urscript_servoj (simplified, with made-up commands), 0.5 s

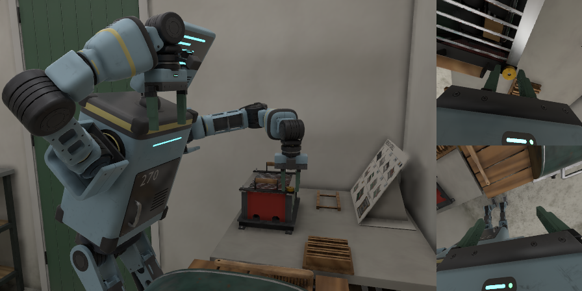R joints 158 54 -88 110 -47 115 -113, 325 -266 441, 0 0 -100, 0 -100 0, 110. L joints 124 44 -102 100 98 -85 158, 504 228 160, 0 0 -100, 97 23 0, 36. Torso joints 451. Base. Camera 772 -968 532, -41 90 -18, 91 41 -2
right: servoj([2.7598, 0.9452, -1.5375, 1.9219, -0.8265, 2.0136, -1.9804])
right: rq_move(0)
left: servoj([2.1584, 0.7652, -1.7787, 1.7464, 1.7172, -1.4911, 2.7621])
left: rq_move(171)
set_torso([0.451])
set_base([0.000, 0.000, 0.0000])

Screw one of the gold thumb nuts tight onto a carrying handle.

right: servoj([2.7647, 0.9442, -1.5349, 1.9196, -0.8239, 2.0168, -1.9789])
left: servoj([2.1589, 0.7668, -1.7710, 1.7477, 1.7155, -1.4988, 2.3278])
left: rq_move(255)
set_torso([0.450])
set_base([0.000, 0.000, -0.0001])
